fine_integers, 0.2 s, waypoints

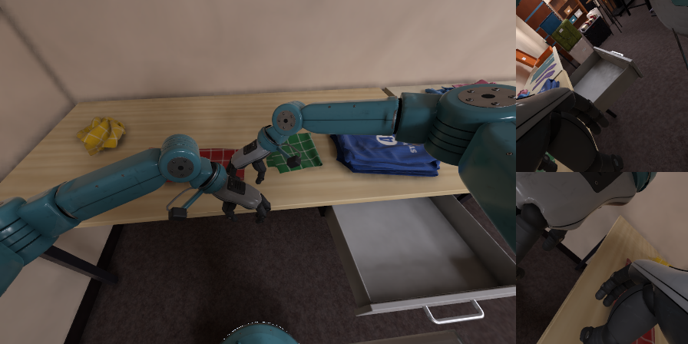R 509 -15 893, 0 -1 -100, 8 100 -1, 43, tips 15 18 124, 21 76 126, 4 76 125. L 392 -3 894, 0 -1 -100, 8 100 -1, 43, tips 15 -18 124, 21 -76 126, 4 -76 125. Base. Head -6 49. Camera 156 -9 1330, 66 -7 -75, -10 -99 0
50900,-1465,89284,1324,31378,-233,4335,1500,1778,12421,2102,7606,12561,388,7619,12514,39237,-303,89363,1330,31379,-196,4299,1453,-1825,12442,2137,-7625,12565,394,-7623,12548,0,0,0,-1005,8495

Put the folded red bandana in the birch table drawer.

51004,-1365,89195,1317,31401,-310,4239,1509,1753,12422,2097,7552,12560,390,7623,12510,39382,-190,89319,1336,31398,-221,4249,1463,-1834,12443,2128,-7462,12561,402,-7447,12536,13829,10524,0,-1005,8494
